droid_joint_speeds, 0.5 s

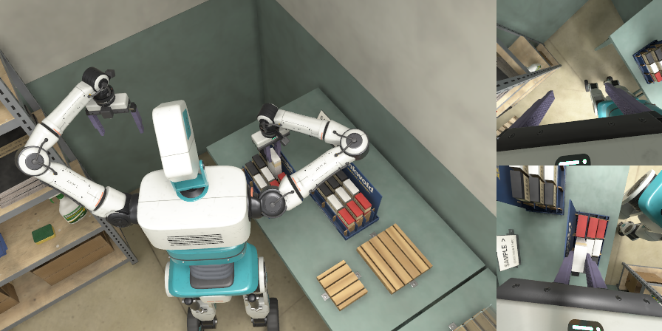R joints 128 62 -113 131 -72 88 -143, 333 -251 207, 2 -3 -100, -46 89 -4, 27. L joints -10 138 40 102 -38 98 -143, 347 269 411, 0 0 -100, 0 -100 0, 128. Torso joints 405. Base. Camera -654 -259 1716, 53 6 -84, -2 -100 -8

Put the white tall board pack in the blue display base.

[-0.25, 0.03, -0.12, 0.08, -0.32, -0.20, 0.06, 1.00, 0.00, 0.00, 0.00, 0.00, 0.00, 0.00, 0.00, 0.00, 0.000, 0.000, 0.000, 0.000]
